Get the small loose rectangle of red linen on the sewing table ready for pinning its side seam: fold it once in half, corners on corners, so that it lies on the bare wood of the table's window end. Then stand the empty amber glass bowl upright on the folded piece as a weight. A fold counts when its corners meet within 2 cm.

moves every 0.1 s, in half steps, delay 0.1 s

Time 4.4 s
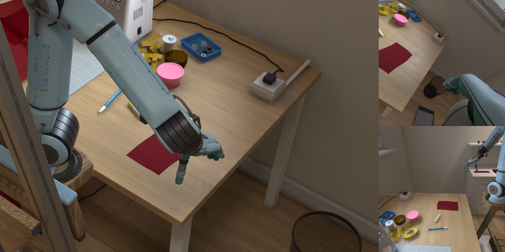C543 R530781512500600500557500582096t515488623i521606624m504606625r487607622l472604602e449677528

R498498500
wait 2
R498500500e504494499
Re509488498
Re513482497
Re515480495
Re518478494
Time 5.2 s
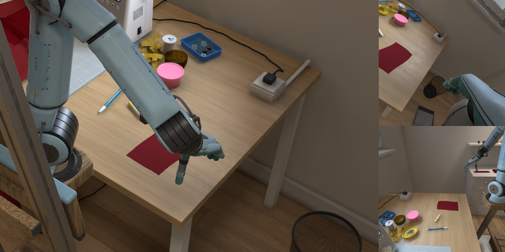C543 R530781512500600500557500582096t515488623i521606624m504606625r487607622l472604602e450676527

Re520474492
Re522472493
Re525468491
Re529466490
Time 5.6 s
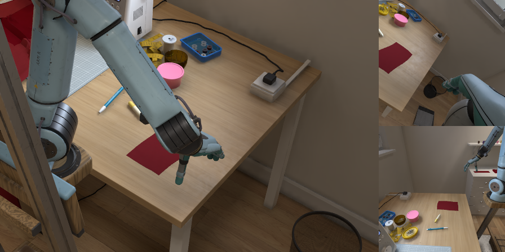C543 R530781512500600500557500582096t515488623i521606624m504606625r487607622l472604602e453671526

Re531464489
Re535462490
Re540460489
Re542460487
